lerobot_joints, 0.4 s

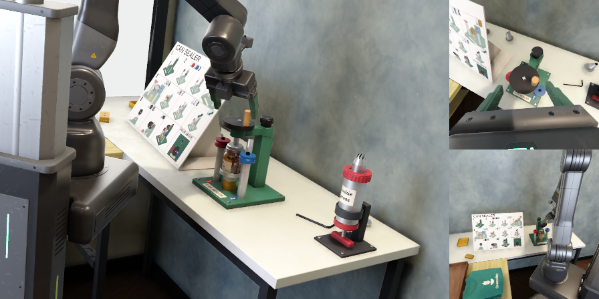R joints 64 14 111 45 40 98, 274 -320 239, 57 -14 -81, -24 -97 0, 90. Torso joints 494. Base. Camera -1194 -546 642, 93 15 -33, 21 -97 14
{"j1.pos": 64.5, "j2.pos": 13.8, "j3.pos": 110.8, "j4.pos": 45.4, "j5.pos": 39.7, "j6.pos": 97.7, "grip.pos": 81, "t1.pos": 493.7, "forward.pos": 0.0, "left.pos": 0.0, "turn_left.pos": 0.0}

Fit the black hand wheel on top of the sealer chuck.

{"j1.pos": 70.1, "j2.pos": 8.5, "j3.pos": 111.6, "j4.pos": 42.6, "j5.pos": 46.3, "j6.pos": 97.2, "grip.pos": 81, "t1.pos": 493.7, "forward.pos": -0.1, "left.pos": -0.1, "turn_left.pos": 0.0}
